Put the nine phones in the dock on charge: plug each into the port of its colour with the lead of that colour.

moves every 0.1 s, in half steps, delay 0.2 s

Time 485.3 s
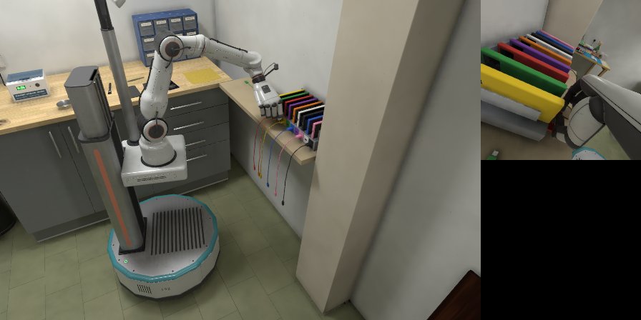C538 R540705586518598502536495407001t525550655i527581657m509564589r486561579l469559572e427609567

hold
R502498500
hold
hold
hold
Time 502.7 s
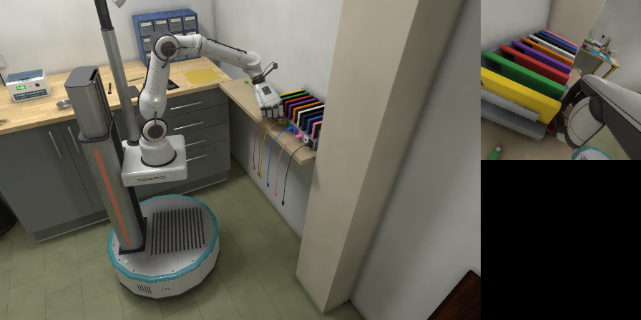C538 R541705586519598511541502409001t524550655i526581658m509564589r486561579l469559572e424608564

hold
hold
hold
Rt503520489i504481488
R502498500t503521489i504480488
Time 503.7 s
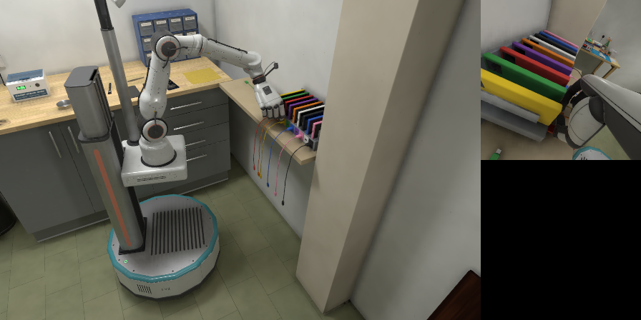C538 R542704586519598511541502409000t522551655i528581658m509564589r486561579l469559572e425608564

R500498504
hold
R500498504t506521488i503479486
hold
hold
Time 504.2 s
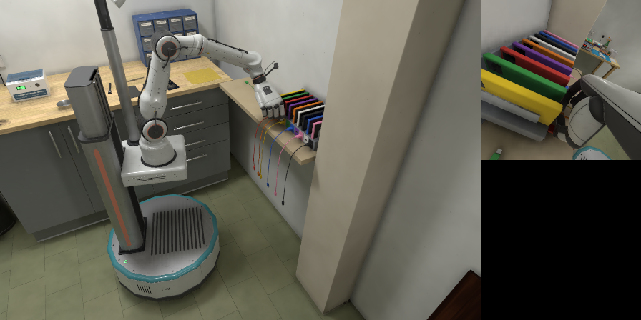C538 R542704587519598511541502409000t522551655i527581658m509564589r486561579l469559572e425608565

hold
hold
hold
hold
hold
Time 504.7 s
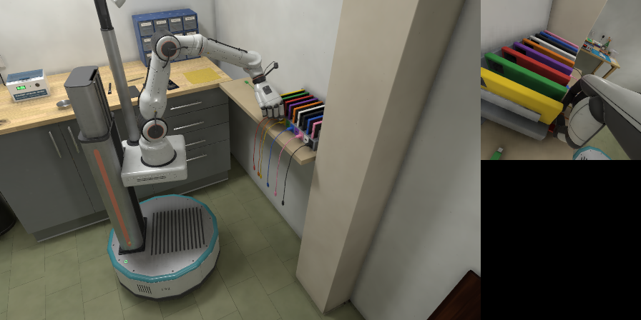C538 R542704587519598511541502409001t522550656i525581658m509564589r486561579l469559572e425608565

R500500502498500500500
R500500502496500498500
R502498502494500497500
R502498500494500497500
R502500500494500497500
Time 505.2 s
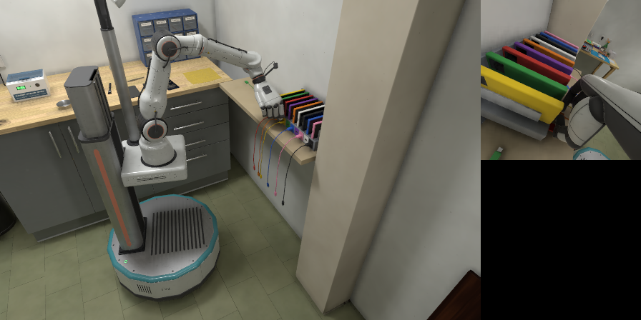C538 R542704587520598509541500409001t523550656i525581658m509564589r486561579l469559572e425608565

R502500500496500496500
R502500500496500498500
hold
hold
hold
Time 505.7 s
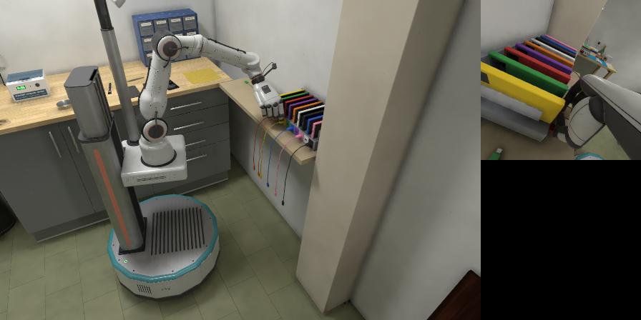C538 R542704587522598504541495409001t522550656i525581658m509564589r486561579l469559572e425608566

hold
hold
R502498500498500498500
R502498502496500498500
R502500502496500498500t507522488i504479487
R502500502496500498500
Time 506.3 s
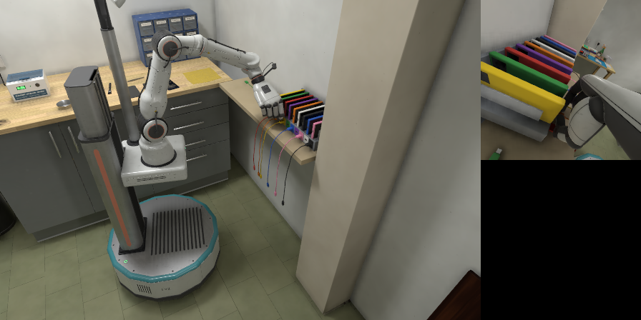C538 R542704587522597503541493409001t522550656i525581658m509564589r486561579l469559572e425608566

hold
hold
hold
R500498500500500498500
Ri501478486
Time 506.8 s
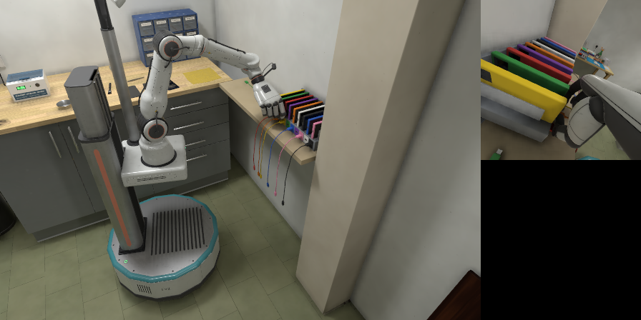C538 R542704587523597501541491409000t525551655i529581658m509564589r486561579l469559572e426609567

R500500500500500500500
R500500500t505524487i502476484
Rt506527484i504473481
R500498500502500500500t505528484i505473481
hold
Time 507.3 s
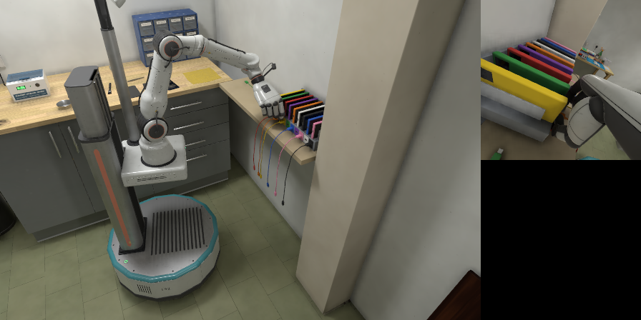C538 R542704588524597501541491409001t527551656i526581658m509564589r486561579l469559572e426609567

R500498502502500502500
R500498500502500502500
R502500500
R502500498
hold
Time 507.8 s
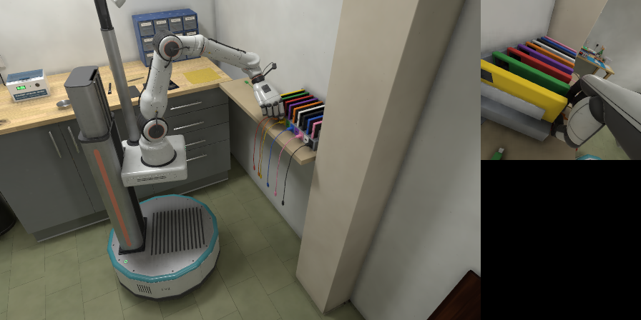C538 R542704588523597502541492409000t527551656i526581658m509564589r486561579l469559572e426609567

R504498498
hold
hold
hold
R504500496502500500500
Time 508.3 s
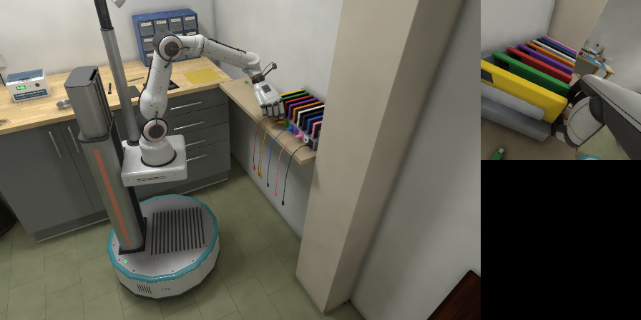C538 R542704588523597502541493409000t527551656i526581658m509564589r486561579l469559572e426609567

hold
R504500496502500502500
R504500496502500502500
hold
R504500496502500500500
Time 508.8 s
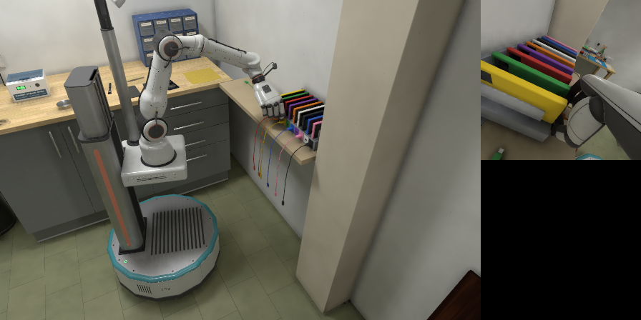C538 R543704588522598504541494409001t527550656i526581658m509564589r486561579l469559572e426609567

Rt503528483
R504500498
hold
hold
R504500498
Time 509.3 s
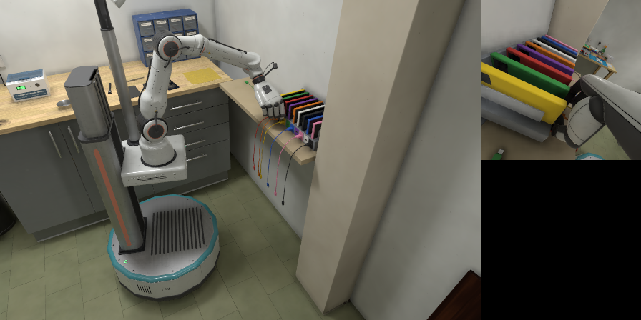C538 R543704587522598505542495409001t526550656i526581658m509564589r486561579l469559572e426609566

hold
R504500498502502500500
R504498498
R506498498
hold
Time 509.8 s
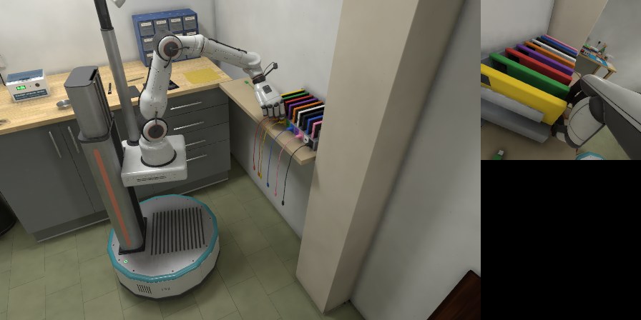C538 R543704587522597505541496409001t525550656i526581658m509564589r486561579l469559572e426609566

R504500498
hold
hold
hold
hold
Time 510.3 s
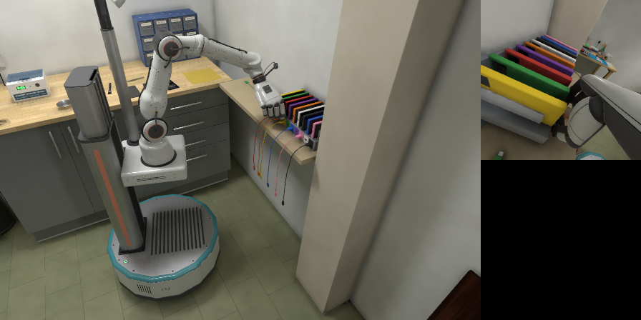C538 R543704587522597505541496409001t524550656i526581658m509564589r486561579l469559572e426609566

R504500498500500502500
hold
hold
R502502500502500500500
hold
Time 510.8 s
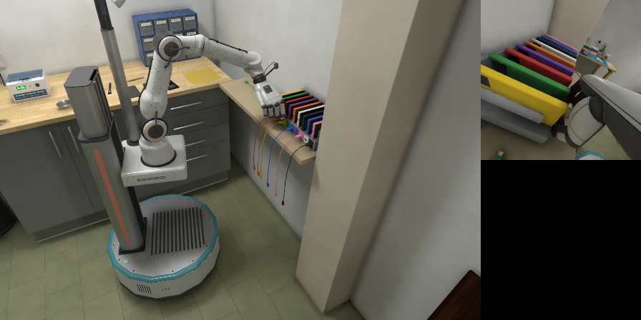C538 R543704587521598506541496409001t524550656i526581658m509564589r486561579l469559572e426609566

R502502500
R502502502
hold
R502502502502500500500
hold
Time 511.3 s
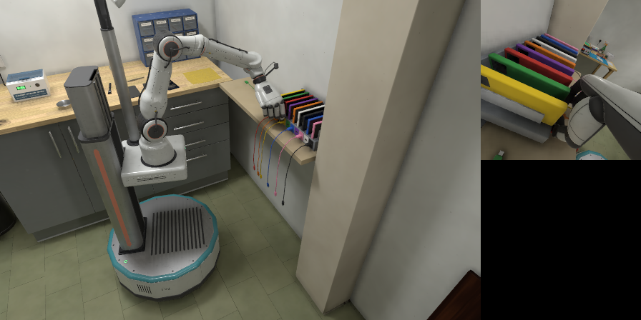C538 R543705587521598506541497409001t524551656i526581658m509564589r486561579l469559572e426609566

R502500504
hold
R502500502
hold
hold
